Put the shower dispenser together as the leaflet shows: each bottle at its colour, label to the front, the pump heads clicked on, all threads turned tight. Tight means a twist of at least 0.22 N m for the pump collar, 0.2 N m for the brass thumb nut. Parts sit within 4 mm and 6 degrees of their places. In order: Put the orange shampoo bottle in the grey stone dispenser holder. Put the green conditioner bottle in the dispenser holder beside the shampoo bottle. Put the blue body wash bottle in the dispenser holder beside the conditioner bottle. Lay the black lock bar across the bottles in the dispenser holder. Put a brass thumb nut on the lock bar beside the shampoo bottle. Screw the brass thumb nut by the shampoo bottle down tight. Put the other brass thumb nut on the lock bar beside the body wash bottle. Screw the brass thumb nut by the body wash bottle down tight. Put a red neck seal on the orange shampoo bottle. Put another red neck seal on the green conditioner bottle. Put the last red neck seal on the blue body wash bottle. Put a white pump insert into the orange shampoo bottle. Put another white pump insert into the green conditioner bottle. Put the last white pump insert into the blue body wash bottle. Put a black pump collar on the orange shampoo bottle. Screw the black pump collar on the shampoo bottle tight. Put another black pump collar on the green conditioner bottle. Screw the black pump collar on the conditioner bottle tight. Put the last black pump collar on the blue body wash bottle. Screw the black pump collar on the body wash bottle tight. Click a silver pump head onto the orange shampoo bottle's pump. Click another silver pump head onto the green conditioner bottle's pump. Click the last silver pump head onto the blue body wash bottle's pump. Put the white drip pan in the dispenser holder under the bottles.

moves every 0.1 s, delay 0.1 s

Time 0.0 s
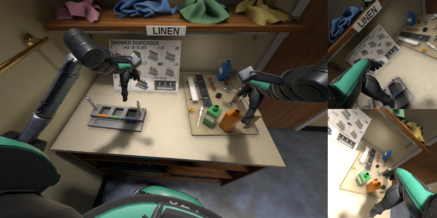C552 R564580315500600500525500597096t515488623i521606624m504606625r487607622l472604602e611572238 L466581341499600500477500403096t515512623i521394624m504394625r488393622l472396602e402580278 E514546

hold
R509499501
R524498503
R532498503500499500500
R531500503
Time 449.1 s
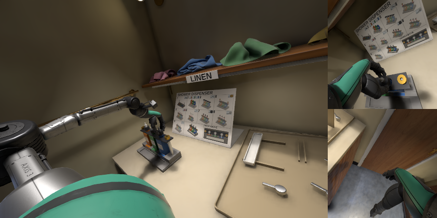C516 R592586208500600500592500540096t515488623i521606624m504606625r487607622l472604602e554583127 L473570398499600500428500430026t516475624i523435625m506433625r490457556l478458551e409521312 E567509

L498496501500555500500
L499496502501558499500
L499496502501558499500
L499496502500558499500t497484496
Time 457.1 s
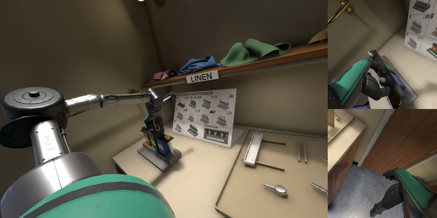C516 R592587208500600500592500540096t515488623i521606624m504606625r487607622l472604602e554583127 L474570399501600501567500426040t515481624i524426625m507425625r490460566l479461559e429503321 E567509

L500501499498443501500e542507531
L499501499498442501500e544508527
L498501499498441500500e550501521
L498502499498441500500e557497515
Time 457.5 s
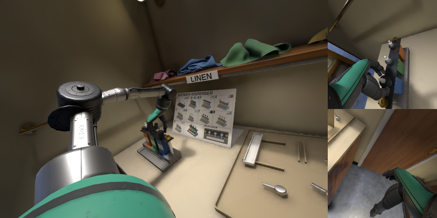C516 R592587208500600500592500540096t515488623i521606624m504606625r487607622l472604602e554583127 L473570398500600500600500497040t515481624i524426625m507425625r490460566l479461559e447505332 E567509

L500500500499442500500t500496500i500504500m500504500e557501513
L501499500499442500500t500498500i500509500m500510500e545516516
L501499501499451500500t500498500i499500500m499500500
L499499501499474499500t500490498i499502499m499502499r500500498l500500498
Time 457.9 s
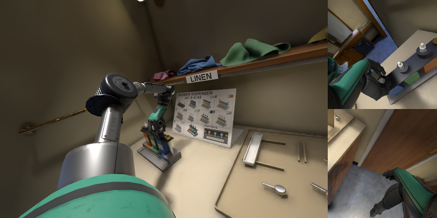C516 R592587208500600500592500540096t515488623i521606624m504606625r487607622l472604602e554583127 L473570398499600500573500568032t515479624i524431625m506431625r490460566l479461559e465509337 E567509

Lt501483497i499505499m500505498r500500497l501500497
L499499499500501499500t501482496i500508499m500508498r500500497
Lr500500497l501499497
Lt501484496i499506499m500507498r500500497
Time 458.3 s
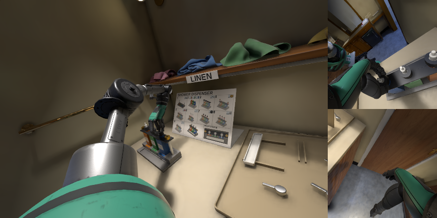C516 R592587208500600500592500540096t515488623i521606624m504606625r487607622l472604602e554583127 L473570398500600500569500572027t516474624i524433625m506432624r490460562l479461556e465511338 E567509

L499499499r500500497l500500498
L499499499500502500500r500500497l500500498
L500499499500519500500l500500498
L500500499501540499500r500499497l500499498e488474484
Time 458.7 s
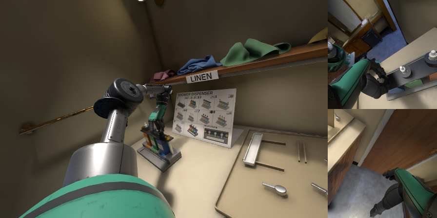C516 R592587208500600500592500540096t515488623i521606624m504606625r487607622l472604602e554583127 L473570398500600500575500566027t516474624i523433625m506432624r490460559l479460553e465509337 E567509

L500500498501555499500
L499499498501559500500
L498500499500559500500t499483495r499499499l500499499e461478476
L498499499500559500500e451489477
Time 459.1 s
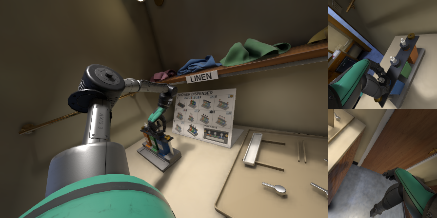C516 R592587208500600500592500540096t515488623i521606624m504606625r487607622l472604602e554583127 L473570399500600500600500494027t517475624i523433625m506432624r490459557l478459552e454498328 E567509

L499499499501559500500t497483496m500505499r500499499l500499499e444498477
L499499499501559500500
L499499499501559500500
L498499499501559500500
